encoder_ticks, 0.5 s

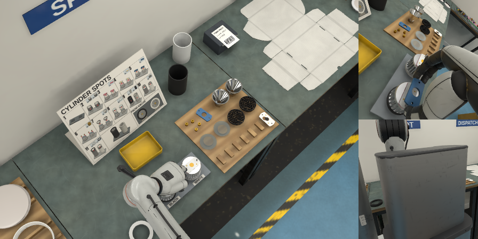R joints 14 -9 116 -63 85 70, 447 -223 118, 0 1 -100, -10 -99 -1, 66, tips 21 22 177, 33 109 178, 9 109 178, -15 60 79, -31 59 72. Torso joints 325. Base. Camera 156 124 1566, 27 -36 -89, -75 -66 4
2203,1949,3365,1334,3015,2840,66,21,22,177,33,109,178,9,109,178,-15,60,79,-31,59,72,325,0,0,2048

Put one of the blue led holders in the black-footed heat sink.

2202,1952,3376,1336,3000,2858,51,22,33,176,33,105,178,9,104,177,-15,60,79,-30,59,73,325,0,0,2048
